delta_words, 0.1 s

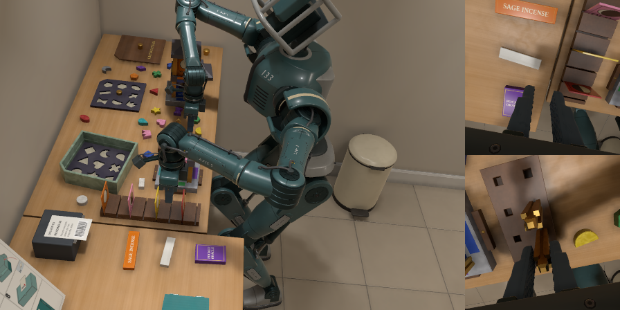R -16 1136 1383, 0 100 0, 4 0 100, 19. L -54 1027 945, 0 100 1, 3 -1 100, 21. Base. Camera 1223, 8 67 74, 99 -12 0

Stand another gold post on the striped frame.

R right 0 close 19 L right 0 B500500500
